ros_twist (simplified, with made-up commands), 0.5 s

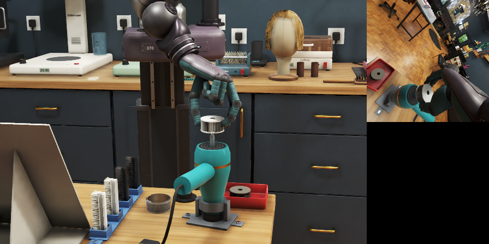R 579 96 220, 30 -5 -95, 34 94 5, 42, tips 14 16 125, 24 73 126, 6 73 126, -10 43 56, -22 42 51. Base. Camera 1663 -14 497, -97 4 -25, 5 100 -2

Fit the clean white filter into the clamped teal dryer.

twist: {linear: {x: 0.000, y: 0.001, z: -0.024}, angular: {x: 0.00, y: 0.00, z: 0.00}}
gripper: {position: 0.026}
thumb: {thumb_x: 0.000, thumb_y: 0.000, thumb_z: 0.000}
index: {index_x: 0.000, index_y: 0.000, index_z: 0.000}
middle: {middle_x: 0.000, middle_y: 0.000, middle_z: 0.000}
ring: {ring_x: 0.000, ring_y: 0.000, ring_z: 0.000}
little: {little_x: 0.000, little_y: 0.000, little_z: 0.000}
cmd_vel: {linear: {x: 0.000, y: 0.000}, angular: {z: 0.000}}
